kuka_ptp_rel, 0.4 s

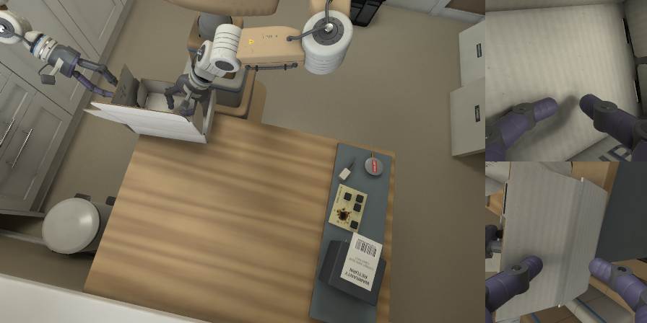R joints 77 63 -89 106 -39 23 -140, 392 -193 931, 11 78 -61, 17 -62 -76, 40, tips 0 -29 146, 0 28 147. L joints 82 13 -102 103 -46 -24 -106, 374 -28 851, 24 -49 -84, -14 -87 47, 18, tips 0 20 146, 0 -15 144. Torso joints 492. Base. Camera 703 215 1547, -28 -2 -96, -21 98 5

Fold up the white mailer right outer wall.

R: PTP_REL {A1 -1.89, A2 -4.88, A3 -2.67, A4 0.54, A5 4.34, A6 -5.95, A7 -1.26}
R: GRIP(41.1)
L: PTP_REL {A1 -0.17, A2 -0.06, A3 -0.11, A4 -0.19, A5 0.19, A6 -0.04, A7 -0.20}
L: GRIP(59.5)
L: SET_index({index_x 0.0, index_y -1.2, index_z 0.0})
SET_torso({t1 1.3})
